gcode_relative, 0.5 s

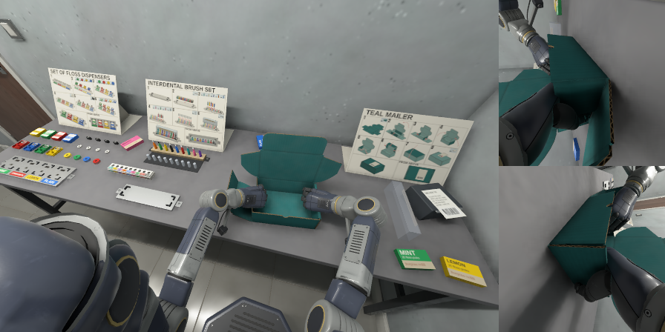R 550 -92 21, 64 8 -77, -14 99 -2, 7, tips 13 32 123, 21 55 124, 4 54 125, -12 55 121, -28 80 109. L 509 118 23, 71 10 -70, -13 99 1, 0, tips 12 -39 125, 21 -53 125, 5 -52 125, -12 -50 123, -28 -50 110. Base. Camera 103 24 662, 64 20 -74, 30 -96 0

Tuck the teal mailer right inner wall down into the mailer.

T1 G91 G1 X-0.8 Y-0.4 Z34.6 A-0.1 B1.6 C0.1 S14.9
T1 M100 (thumb) -2.3 -10.2 1.1
T1 M100 (index) 1.1 4.6 0.0
T1 M100 (middle) -0.1 6.9 1.1
T1 M100 (ring) -0.5 5.7 0.8
T1 M100 (little) -0.2 3.0 0.0
T2 G91 G1 X1.1 Y0.1 Z-0.8 A0.0 B0.0 C0.0 S0.2
